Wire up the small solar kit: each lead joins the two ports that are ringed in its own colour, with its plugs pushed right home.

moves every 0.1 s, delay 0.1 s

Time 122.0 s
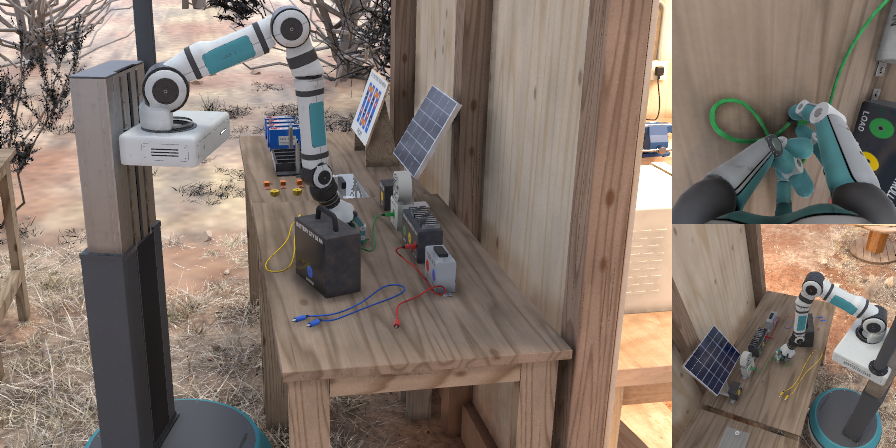C520 R511726837538589525575486436038t500532590i521493648m513518648r484522608l518506606e471570818

Ri492502500m495493500
Ri492503499m495493499
Ri492504499m496492499
Ri490505497m496490497
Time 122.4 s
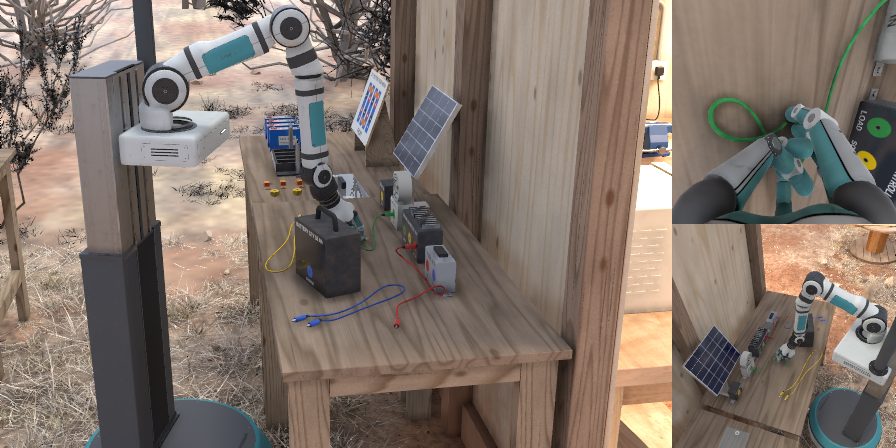C520 R511726837538589525575486436035t500532591i517493650m510515650r484522608l518506606e471569818

hold
Ri506499501m504505501
Ri508499500m506506500
Ri509499500
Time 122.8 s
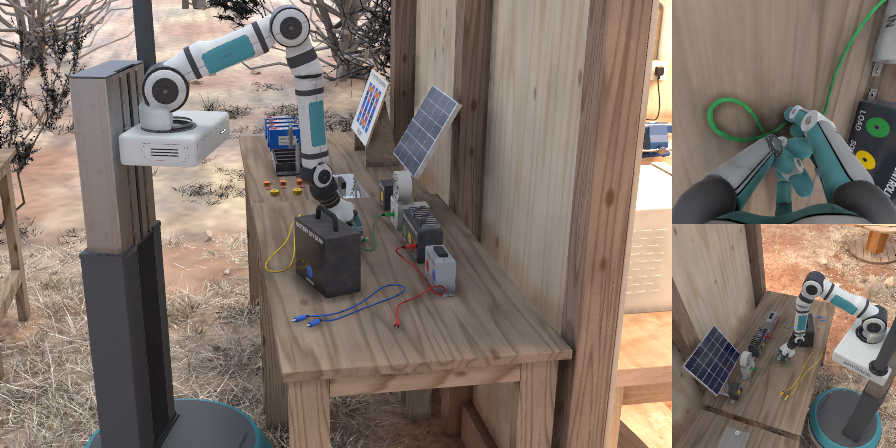C520 R511725837538589525575486436035t500532590i517493651m509516651r484522608l518506606e471569818

R499501499499500500500i508499500m506506500
R499500500i508497500m506506500
Ri508496499m505508500
Ri508497499m504507499
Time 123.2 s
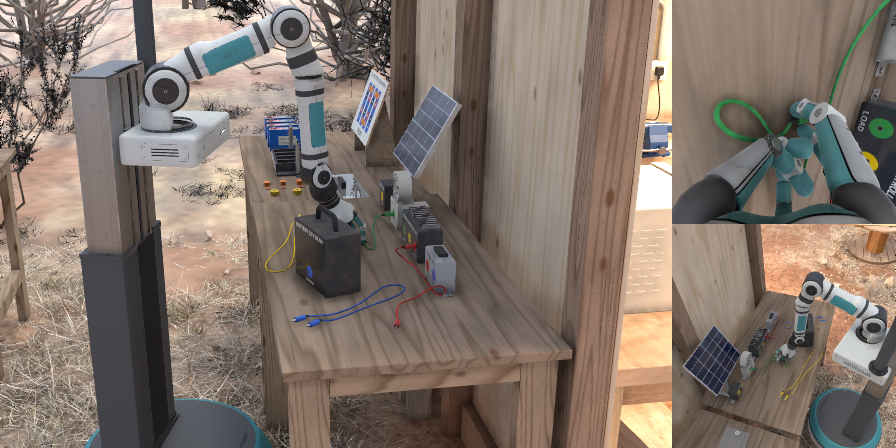C520 R511726837538589525575485436042t500532591i526492650m516522650r484522608l518506606e471570818

Ri507498499m503505498
Ri504499498
Rm501501498
Ri500500498
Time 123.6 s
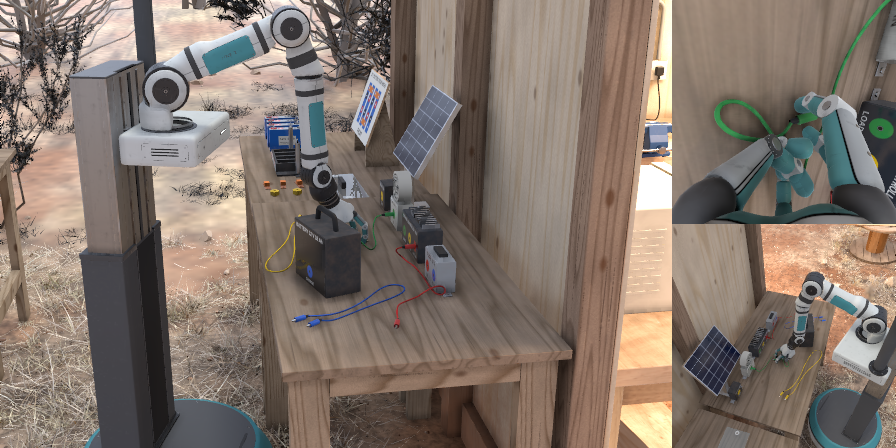C520 R511726837538589524575485436046t500532590i532489648m520528648r484522608l518506606e471570818

Rm501500499
Ri500500499m501500499
R499497499
R499489499i501500500
R499479499
R499474499
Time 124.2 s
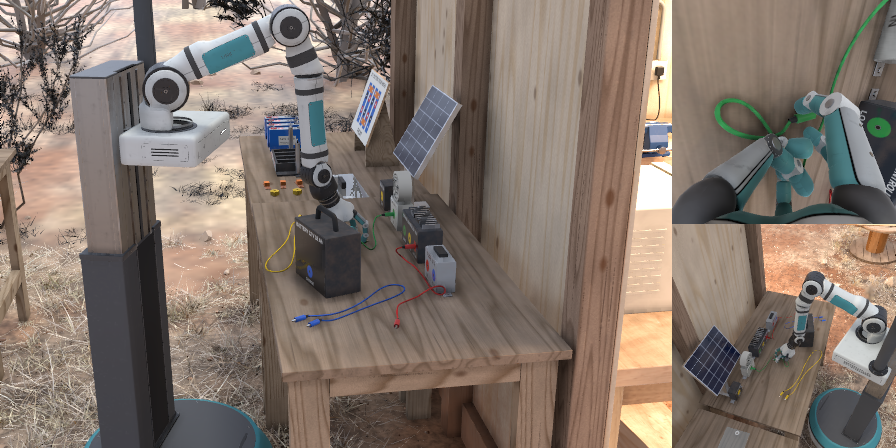C520 R511724837538589525575485436046t500532591i532489647m520528647r484522608l518506606e470568818

R499473500
R499478500
R499483499
R500490499
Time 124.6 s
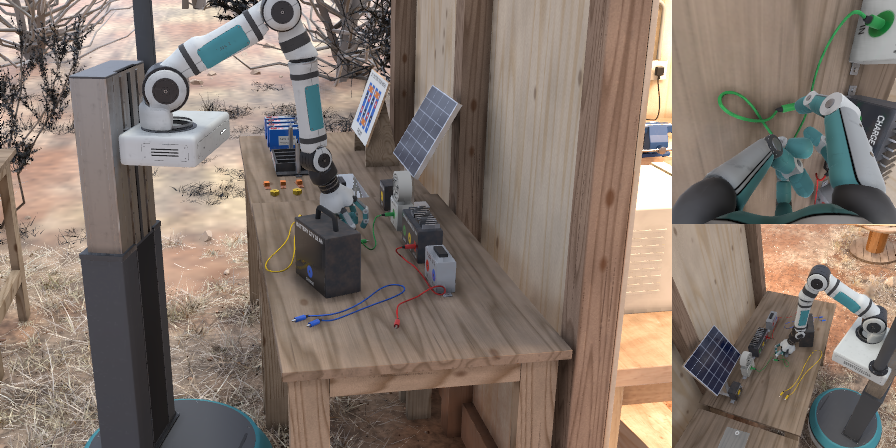C520 R511714837538589524575485436046t500532590i533489647m520528647r484522608l518506606e465559818

hold
hold
hold
hold
hold
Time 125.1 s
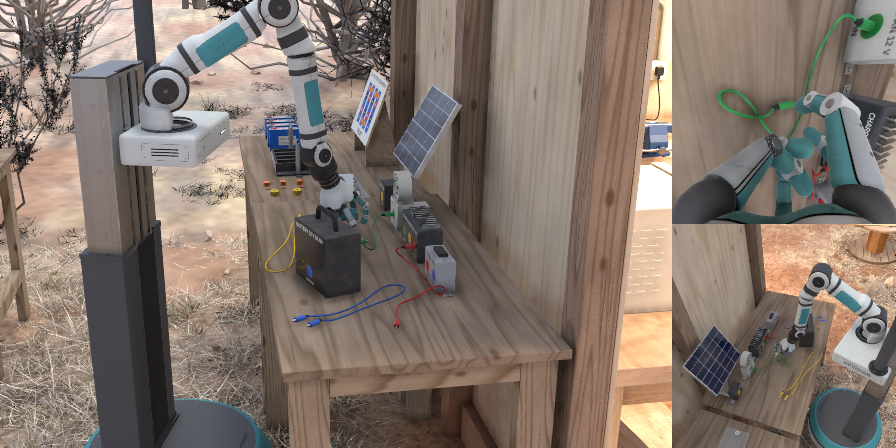C520 R511712837538589524575485436046t500532591i533489647m520528647r484522608l518506606e464557817

R499499498 B499501500
R500499496 B499502500
R500499496 B498503500
R500499496 B498503500
R500499495 B498504500
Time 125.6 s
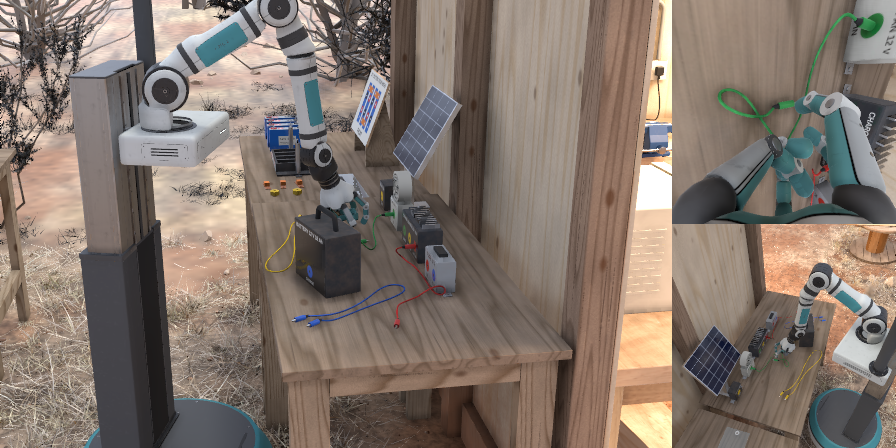C520 R511712837538589525575486436046t500532590i533489647m520528647r484522608l518506606e463557817

R501499494 B498505500
R502499493 B497505500
R502499493 B496505500
R501499492 B496506500
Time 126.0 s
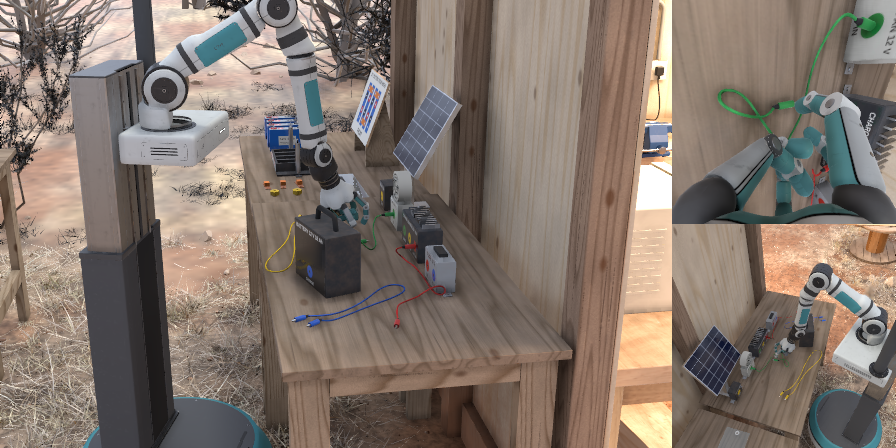C520 R511712837538589524575486436046t500532591i533489647m520528647r484522608l518506606e463557818

R501499492 B496507500
R503499492 B496508500
R503499491 B495508500
R503499490 B495509500
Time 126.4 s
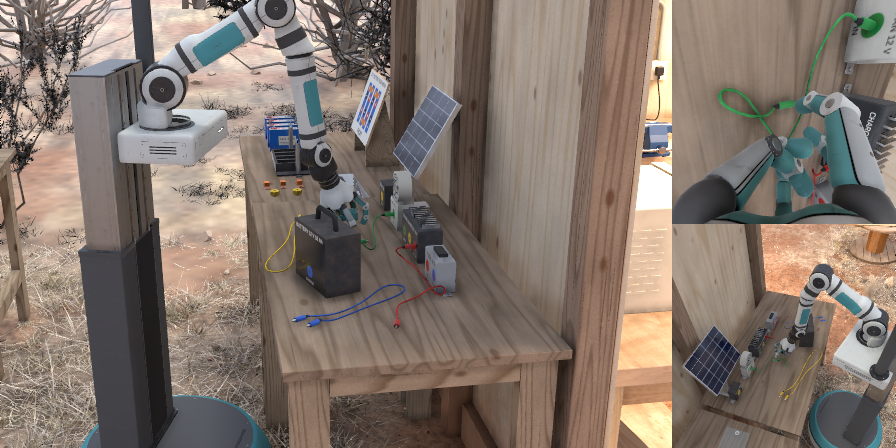C520 R511712837538589525575486436046t500532590i533489647m520528647r484522608l518506606e462557818

R502499489 B494509500
R503499488 B494509499
R503499488 B494510499
R504499487 B494511500
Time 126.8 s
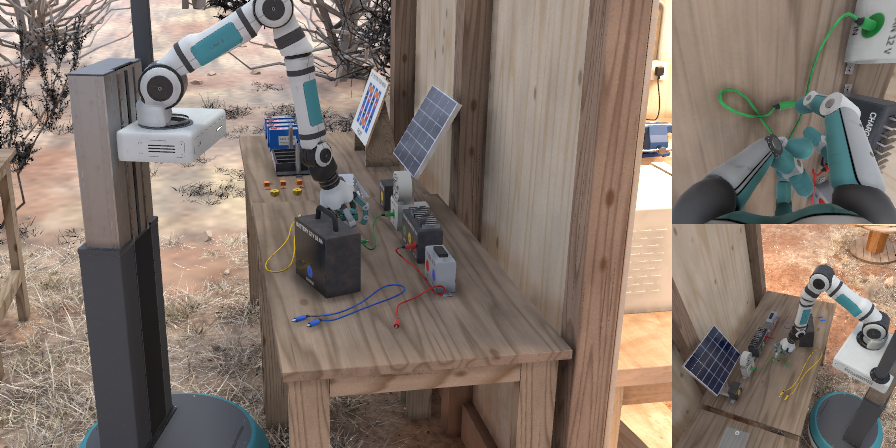C520 R511712836538589524575486436046t500532591i533489647m520528647r484522608l518506606e461557819

R504499488 B494511500
R504499487 B493511500
R504499486 B493512500
R503499486 B493512500
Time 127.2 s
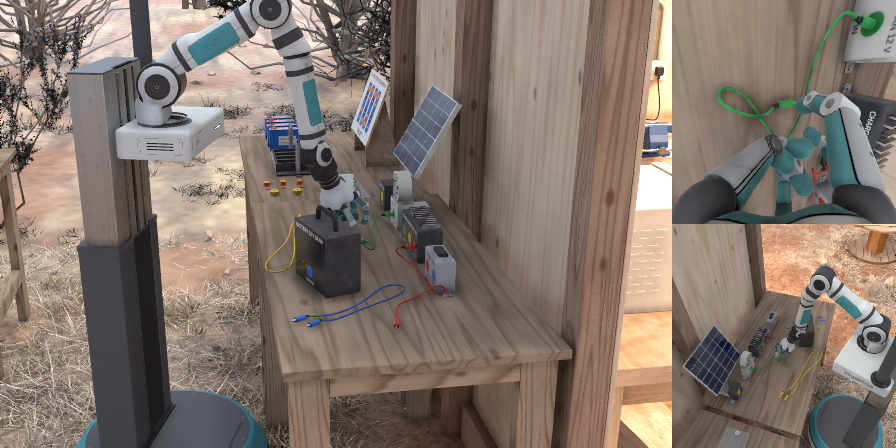C520 R511712836538589525575486436046t500532590i533489647m520528647r484522608l518506606e459558820

R504499486 B493513500
R505499485 B492513500
R505499484 B492513500
R504499484 B492513500
